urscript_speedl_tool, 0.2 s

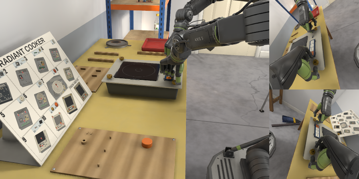R 194 431 1073, 0 100 1, -49 1 -87, 20, tips 17 22 106, 17 71 107, 6 43 74, -10 40 66, -21 40 59. L 154 430 862, -1 100 -2, 20 -2 -98, 20, tips 16 -23 106, 17 -72 108, 7 -44 74, -10 -40 66, -22 -39 60. Base. Camera 506, 0 47 88, 100 0 0

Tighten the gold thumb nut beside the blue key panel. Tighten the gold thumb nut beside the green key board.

speedl(in_tool([0.001, 0.003, -0.001, 0.00, 0.00, -1.02]), a=5) # right
rq_move(202) # right
set_thumb([0.000, 0.000, 0.000]) # right
set_index([0.000, 0.000, 0.000]) # right
set_middle([0.000, 0.000, 0.000]) # right
set_ring([0.000, 0.000, 0.000]) # right
set_little([0.000, -0.005, 0.003]) # right
speedl(in_tool([0.006, 0.001, -0.001, 0.00, 0.01, -0.97]), a=5) # left
rq_move(202) # left
set_thumb([0.000, 0.000, 0.000]) # left
set_index([0.000, 0.000, 0.000]) # left
set_middle([0.000, 0.000, 0.000]) # left
set_ring([0.000, 0.000, 0.000]) # left
set_little([0.000, 0.000, 0.000]) # left
set_base([0.000, 0.000, 0.00])
